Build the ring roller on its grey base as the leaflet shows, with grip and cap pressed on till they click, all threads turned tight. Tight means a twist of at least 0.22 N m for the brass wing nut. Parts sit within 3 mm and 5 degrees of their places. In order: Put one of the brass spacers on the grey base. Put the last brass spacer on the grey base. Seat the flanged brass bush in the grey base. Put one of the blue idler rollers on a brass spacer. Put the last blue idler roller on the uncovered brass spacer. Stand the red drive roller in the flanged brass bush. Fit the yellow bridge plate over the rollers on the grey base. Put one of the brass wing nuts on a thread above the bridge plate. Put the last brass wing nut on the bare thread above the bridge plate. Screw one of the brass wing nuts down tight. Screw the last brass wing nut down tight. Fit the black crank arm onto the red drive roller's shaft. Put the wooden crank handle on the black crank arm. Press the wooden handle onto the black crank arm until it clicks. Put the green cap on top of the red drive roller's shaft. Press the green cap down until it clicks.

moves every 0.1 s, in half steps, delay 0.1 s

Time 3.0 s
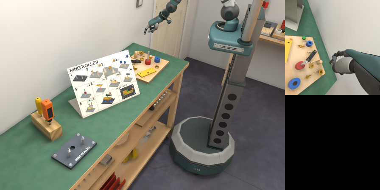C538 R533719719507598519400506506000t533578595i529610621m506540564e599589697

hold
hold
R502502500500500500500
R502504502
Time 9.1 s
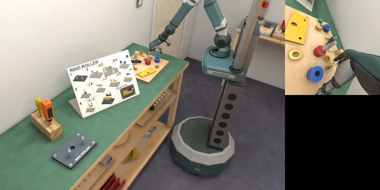C538 R539763720512597520401511504068t516490623i515604624m506543574e606634695

hold
hold
hold
R500484500t500508501i500491501
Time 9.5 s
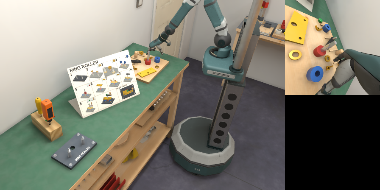C538 R539763720512597520401511504071t515487623i515604624m506543574e606634695

R498464500t500512501i500487501
R490444499498504502500t500513501i500489500
R478442499495510505500t500511498i500495498
R457496496489516510500t500511492i500493489
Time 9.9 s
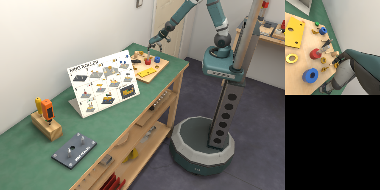C538 R537754720511598519401510506052t515500624i515590626m506543574e610631693

R441562497488520512500t501513483i501488482
R441592497488520512500t501510485i501489484
R455588495490516512500t500509489i500497492
R473566494493508509500t499507498i500495499m500500499
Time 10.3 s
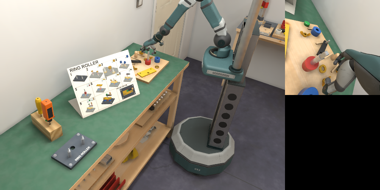C538 R526766719505599509402503519030t517515609i516577608m506543574e600637696

R487544496497504505500t500502499i501497500m499500500
R494524499t501506498i501495498m500500499
R500508498500500502500t500500499i500500499m500500501
hold
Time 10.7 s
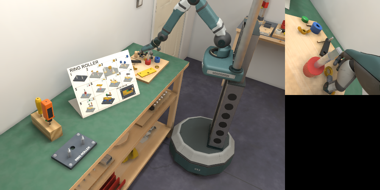C538 R523774718502600507403501523022t517521606i517573607m506543574e592645698

hold
hold
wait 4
R500508500
R500516500
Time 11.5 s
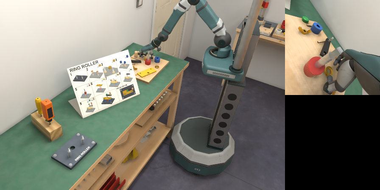C538 R523774718502600507403500522024t516520606i516575607m506543575e592645698

R500520500
R500518500
R500510500
hold
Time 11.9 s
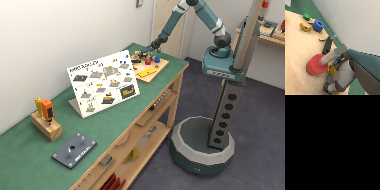C538 R523778718502600507403500522024t516520606i516574607m506543575e589647699

R502504500
Rt501504500i500496501
hold
hold
Ri500495501
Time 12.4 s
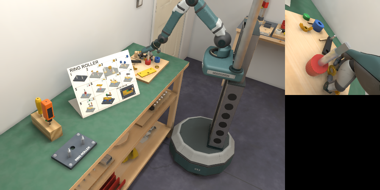C538 R523778718501600507403500522020t517522606i517572607m506543575e589647699

Rt500503500
Ri500495501
Rt500501500i500500501
Rt500500499i500497499m500500499
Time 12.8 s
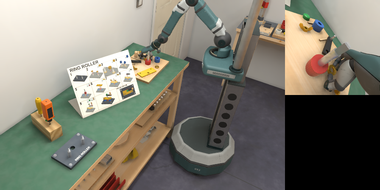C538 R523778718501600507403500522016t517525607i517568607m506543575e589647699

Rt501504498i501495498m500500497
Rt501507497i502492497
Ri501493498m500500497
Rt501508498i501492498m500500497
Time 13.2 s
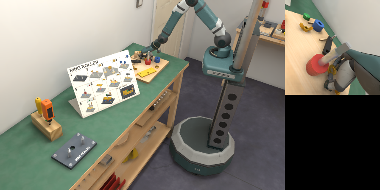C538 R523778718502600507403500522015t517525606i518567606m506543572e589647699

Rm500500497
Rm500500497
Rm500500497
hold
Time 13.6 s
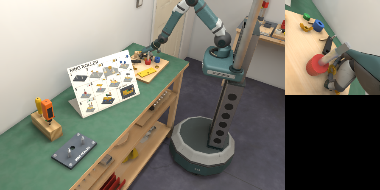C538 R523778718502600507403500522014t517526606i517567607m506543569e589647699

Rm500500497
R500500502
R500488502m500500497
R504470499
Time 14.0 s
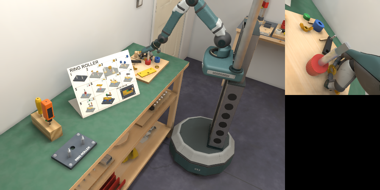C538 R523778718502600507403500522014t517526607i517567607m506544565e589647699

R523448493
R548438485m500501499
R577442476
R599452469
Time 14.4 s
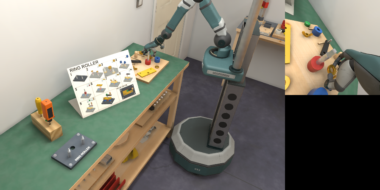C538 R530767716502600507403500522014t517526607i517567607m506544563e598639696

R599464469
R587474475
R564484482
R543490488
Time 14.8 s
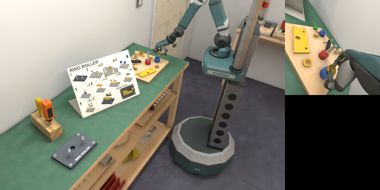C538 R550759710501600507403500523015t517526607i517567607m506544563e614629691

R521496493
hold
hold
hold
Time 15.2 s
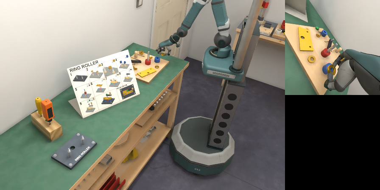C538 R554759708502600507403500523015t517526607i517567607m506544563e618627689

E498500
E482496
E453490
E419483
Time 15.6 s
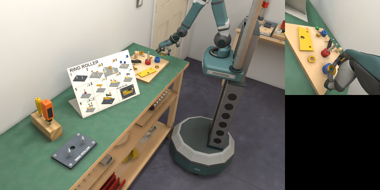C538 R554759708502600507403500523015t517526607i517567607m506544563e618627689

E391477
E375474
E376474
E393477
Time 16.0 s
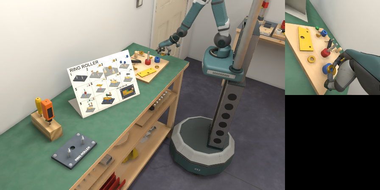C538 R554759708502600507403500523015t517526607i517567607m506544563e618627689

E425484
hold
hold
hold
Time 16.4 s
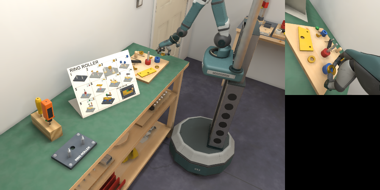C538 R554759708502600507403500523015t517526607i517567607m506544563e618627689

hold
hold
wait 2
B498500503
B493500512
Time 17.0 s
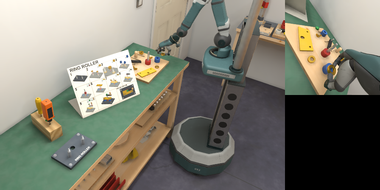C538 R554759708502600507403500522015t517526607i517567607m506544563e618627689

B485500524
B477499537
B471499549
R501498498 B465498558
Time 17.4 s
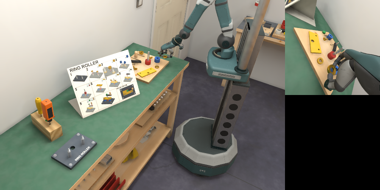C538 R559759697502600507401501514015t517526607i517567607m506544563e623627685

B460498565
B456497571
B454497574
B454497575
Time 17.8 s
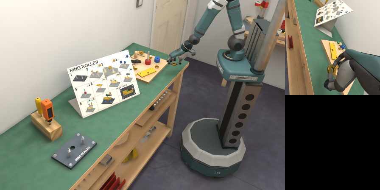C538 R574759672500600507400500493015t517526607i517567607m506544563e639627674

R500500500 B454497574
B456497572
B460497566
B464498558
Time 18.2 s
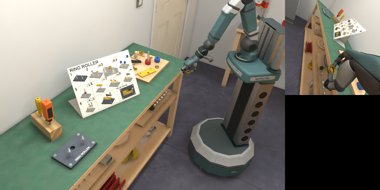C538 R597758649498600507404500471015t517526607i517567607m506544563e660627666

B469498548
B476499538
R498500501 B484499527
B491499514
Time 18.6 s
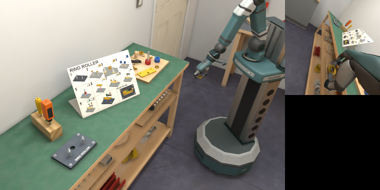C538 R613758638497600507409500458015t517526607i517567607m506544563e675627663

R496500501 B499499507
B507499510
B514499521
R499502498 B520500534
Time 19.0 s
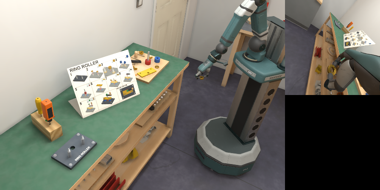C538 R613758635497600507410500456015t517526607i517567607m506544563e676627662

B526500545
R499500498 B532501555
B537502563
B542502570
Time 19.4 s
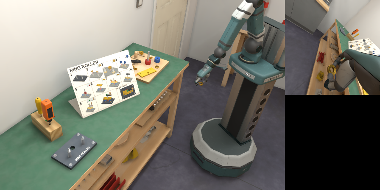C538 R609758616496600506417500444015t517526607i517567607m506544563e669627652

B545503574
B548503580
R502500498 B550504582
B551504583
